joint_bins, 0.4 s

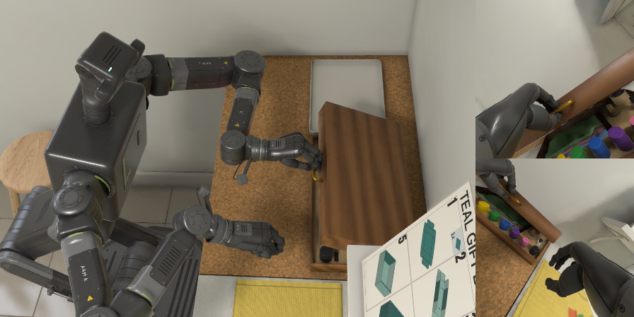R joints 101 64 -87 135 -137 67 -114, 491 -183 147, 31 4 -95, 92 24 31, 25, tips 15 27 125, 24 66 126, 6 67 125, -10 40 66, -22 39 60. L joints 83 30 -86 121 -11 -96 87, 579 75 161, 75 7 -66, -66 -7 -75, 0, tips 15 -42 123, 24 -50 125, 6 -50 124, -10 -43 56, -22 -42 51. Torso joints 174. Base. Camera 679 -944 1433, -19 61 -77, 98 19 -8

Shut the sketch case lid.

128 128 128 128 128 128 128 65 128 128 128 128 128 128 128 128 128 128 128 128 128 128 128 122 128 118 129 115 125 135 0 128 128 129 128 128 128 128 128 128 128 128 128 128 128 128 128 128 128 128
